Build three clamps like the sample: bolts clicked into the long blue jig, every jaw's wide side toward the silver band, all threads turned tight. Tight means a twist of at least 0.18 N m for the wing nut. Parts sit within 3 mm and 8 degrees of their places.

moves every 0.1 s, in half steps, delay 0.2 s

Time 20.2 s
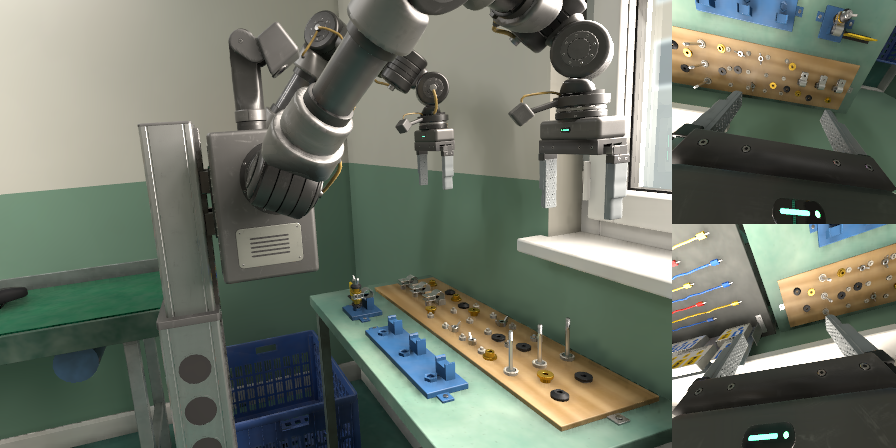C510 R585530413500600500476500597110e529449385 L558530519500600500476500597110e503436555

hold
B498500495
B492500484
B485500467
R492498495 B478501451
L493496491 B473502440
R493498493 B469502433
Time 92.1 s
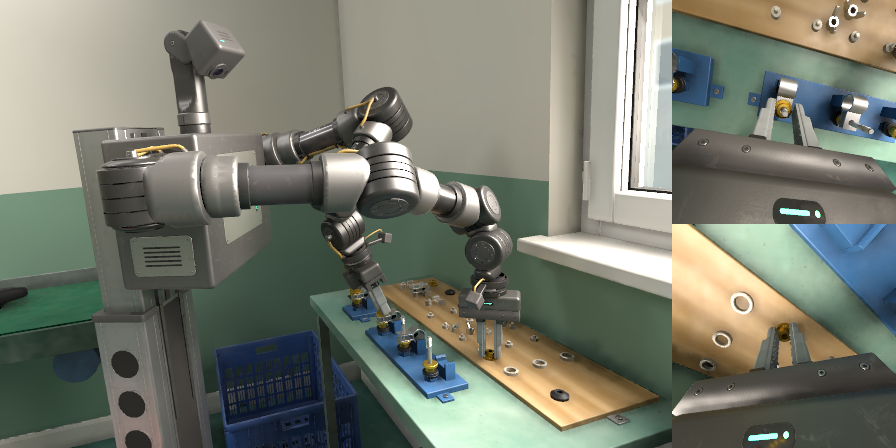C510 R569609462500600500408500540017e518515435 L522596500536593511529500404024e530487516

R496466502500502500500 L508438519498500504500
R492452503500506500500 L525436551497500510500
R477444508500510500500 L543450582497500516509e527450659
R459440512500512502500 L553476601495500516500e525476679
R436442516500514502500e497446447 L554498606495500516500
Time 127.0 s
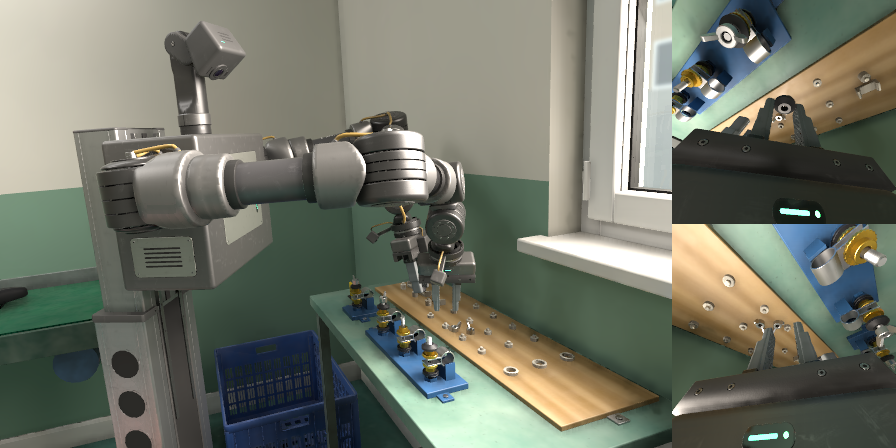C510 R556593483504595532401500513028e518510416 L542587500517598488557500582027e540496561

R534532485490470499500 L455498403500526500500
R525528490490470497500 L458502414500526500500e494500417
R515524493490472497500 L466504433500528500500e494500439
R508522497490474497500 L474506451500526500500
R504514500494482499500 L486504475500516500500
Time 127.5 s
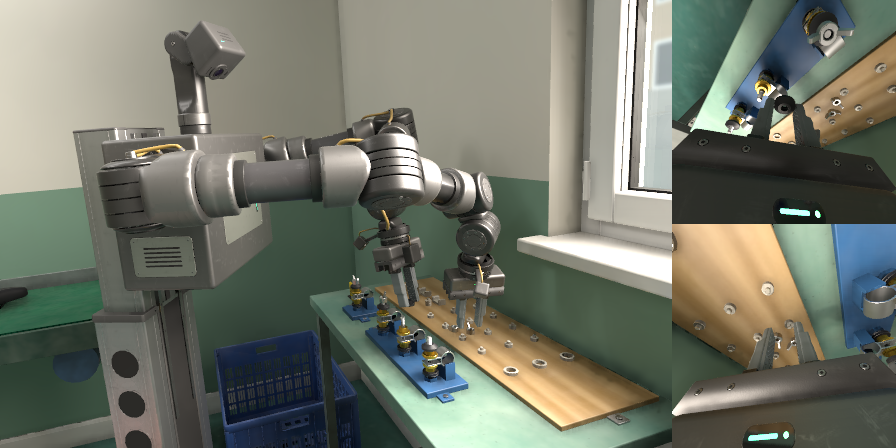C510 R565601479497597524401500489028e519512430 L532586477514598485574500568027e539496539

hold
R500502500
hold
hold
L500506500
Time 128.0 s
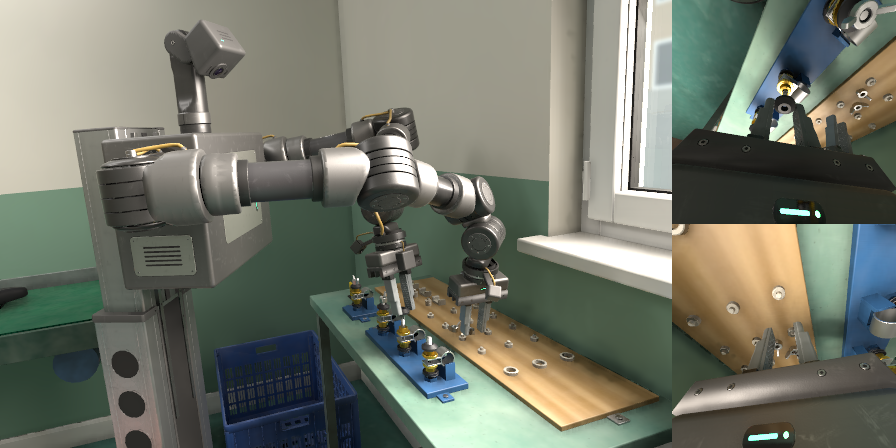C510 R566603479495598520402500478028e518513434 L529586472513598484580500560027e539496536

L498510500500502502500
L498514500
L500516500
L500520500
L500524500
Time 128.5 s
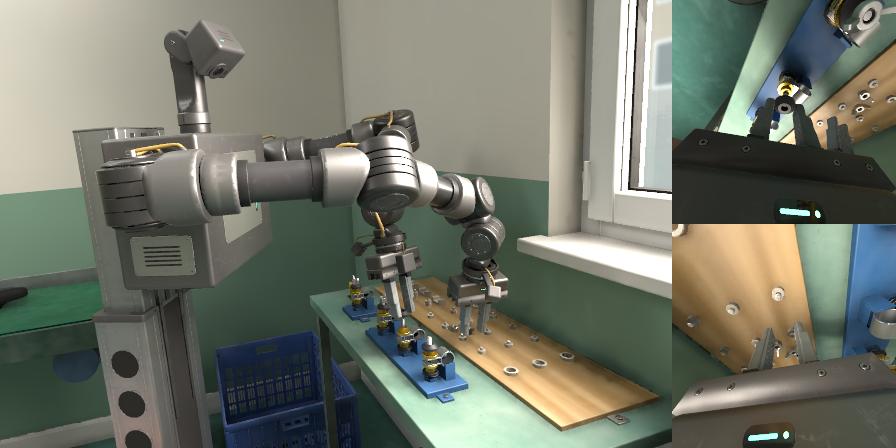C510 R566603479495598520402500479028e518513434 L529588472512598483581501559027e539498537

L500524500
L500518500
L498512500
L498506500498500498510
L500502500500500500509
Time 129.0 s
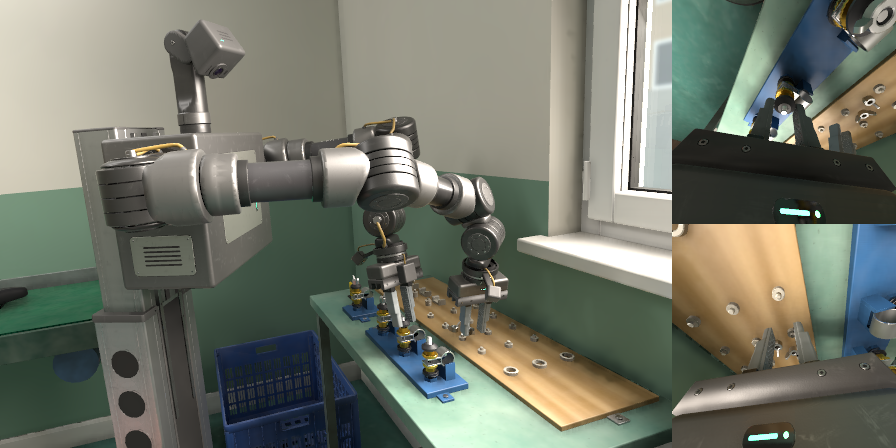C510 R566603479495598520402500479028e518513434 L529593472512598483580501559027e540502536

L500500500500500500500
hold
R500498502 L500496500
R501490508504506500500 L499474506
R504484518510512501500 L501452516502500502500
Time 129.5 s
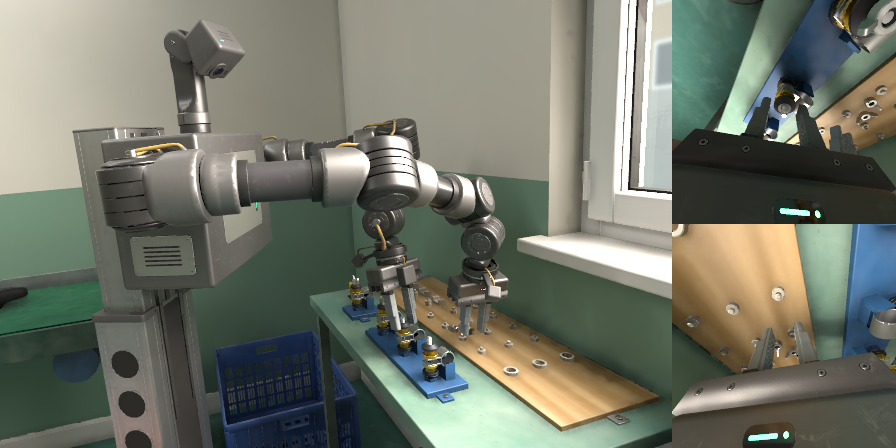C510 R566603479495598520402500479028e518513434 L529594472512598483580500559036e540503536

R510486527512514501500 L504440545506500505500e498448540
R511494535514514501500 L511442577508500505514e499446570
R511502537512516501500 L513452602508500505500e498454588
R509508533512516501500 L514462612507500507500e497464602
R506512525512516501500 L513472614507500507500e492474604
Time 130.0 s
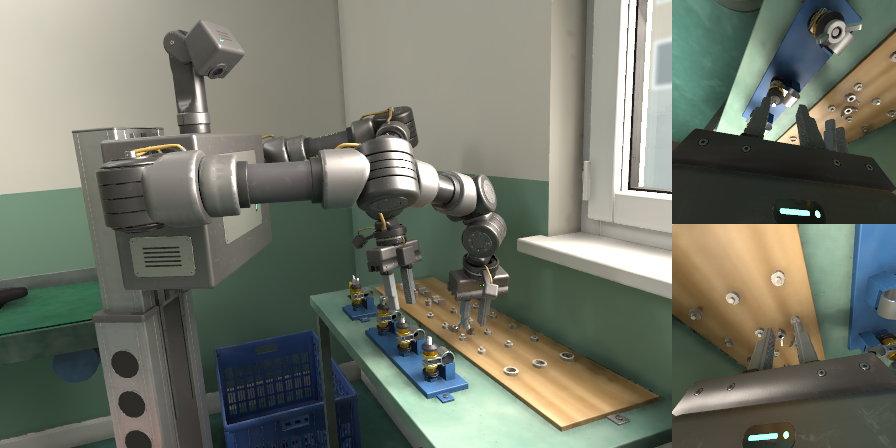C510 R568601486497595530401500490028e518515434 L531582485510599487581500559037e539492548

R504512516514514499500 L513478614509500507500e488480603
R503508508 L513484614510500505500e484486603
R502502504504504500500 L513490614509500507500e479488600
R500500502 L512500606509500507500e476482584
L512508591507500507500e476480564
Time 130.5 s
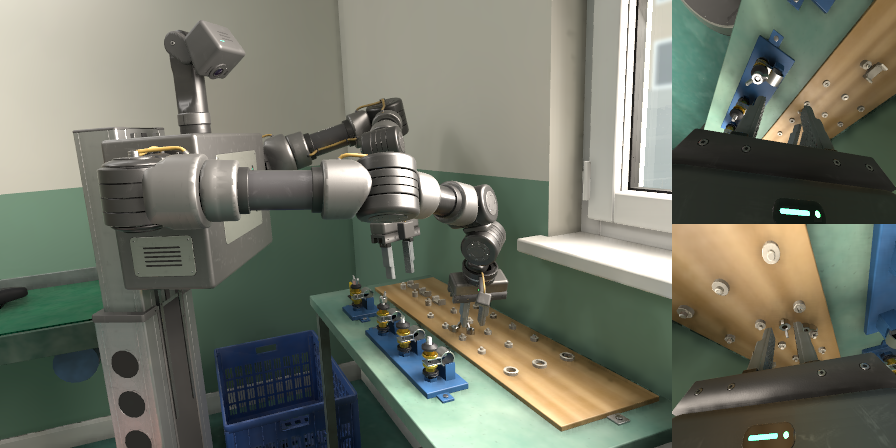C510 R569603489500593537400501499028e518519432 L534577509505600493581500559050e536487574

L508518565508500505500e487494537
L504524541508500505500
L502518518
L501508506504500502500
hold
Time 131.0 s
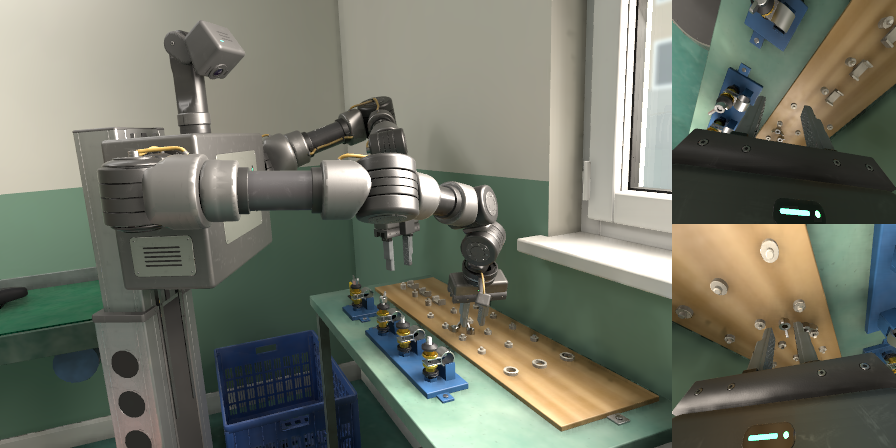C510 R569603490500593537400500499028e518519432 L536580527500600499581501559050e533487584

hold
hold
hold
R500498504500488500500
R499500506500476500500
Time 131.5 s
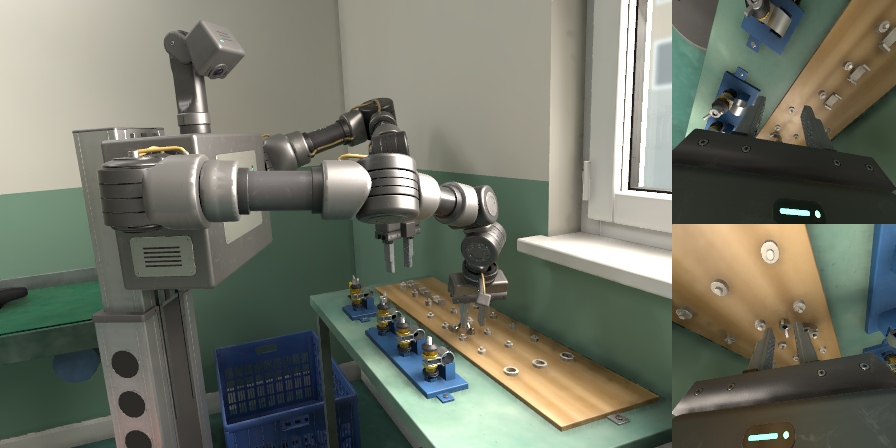C510 R569603490500593537400500499028e518519432 L536580527499600500581501559050e534487583

R501500508500470500500
R501500508500470500500
R500498504500480500500
R500498502
hold
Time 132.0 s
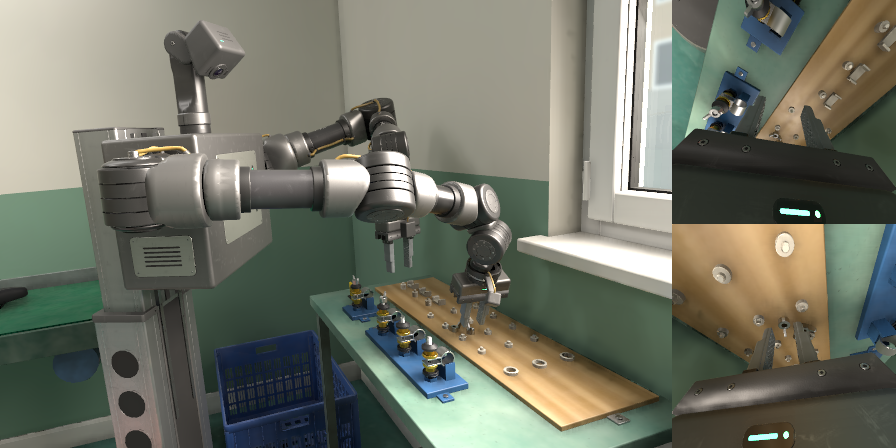C510 R569603491492593536402500480028e517519442 L536580527499600500581501559050e534487583

hold
hold
R497514506
R497528510
R495532512
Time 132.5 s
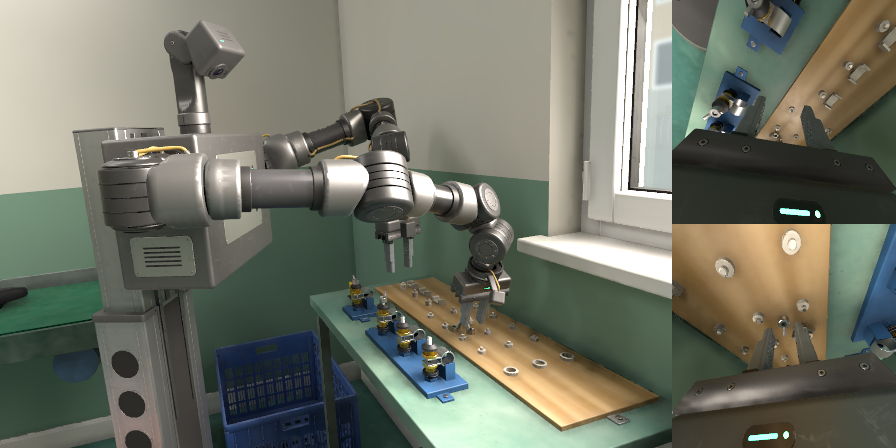C510 R569603491492593536402500478028e517519442 L536580527499600500581501559050e534487583

R497524510
R500514504
R500506502
hold
hold
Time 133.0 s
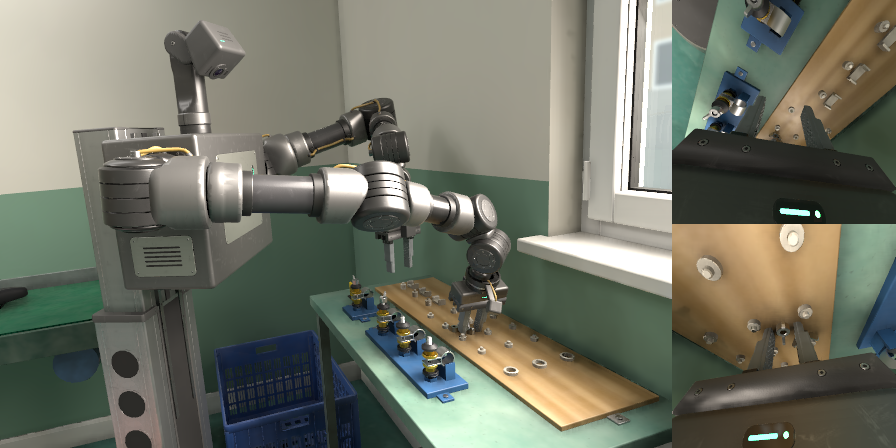C510 R569609493492593536402500478028e516523445 L536580527499600500581501559050e534487583

R500500500502500500472
hold
hold
hold
hold
hold
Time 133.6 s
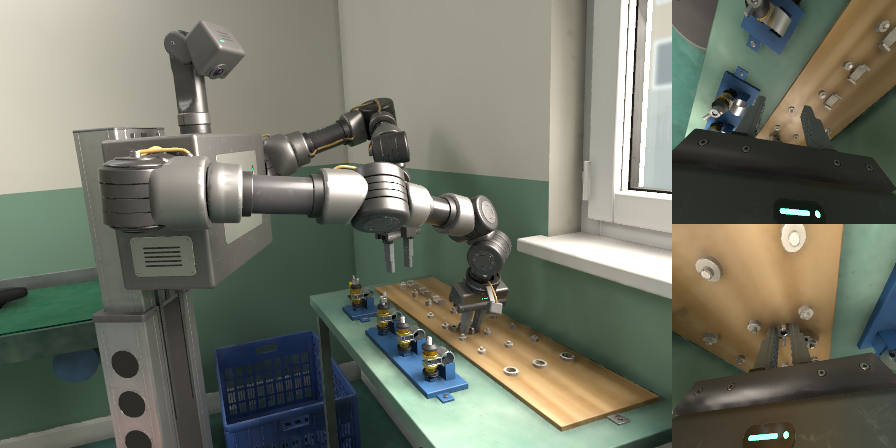C510 R569609493492593537402500478017e516523445 L536580527499600500581501559050e534487583

R500492500 L505500492
R500476500 L514502481504502502500
R495458493 L527504466506506503500
R488444481 L536508455508508505500
R474438459500498500500 L543514446508508505500
R457438440500496500500 L546518440506506505500
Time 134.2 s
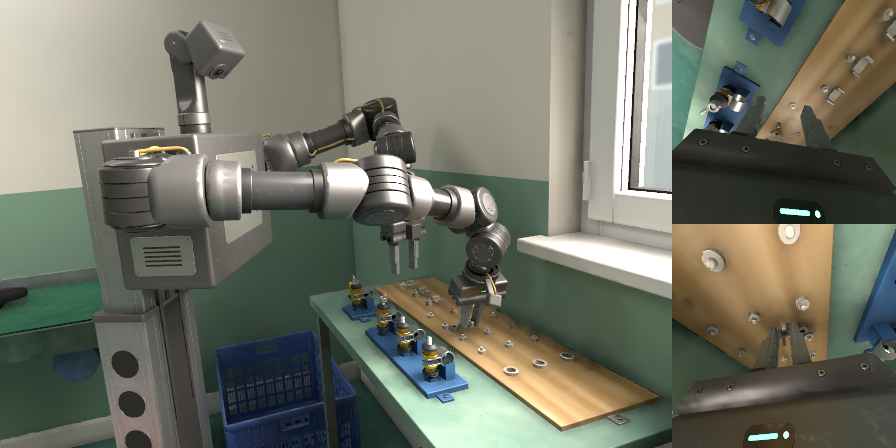C510 R567601492492593537402500478017e518518440 L541582521497600504583501556050e536487575

R445444425e501444363 L548524440506506503500
R440454416500496502500 L548526442506506503500
R436462412500496502500 L547532444508506503500
R436470412500496502500 L545536444506506503500
R436472410 L543540448506506503500
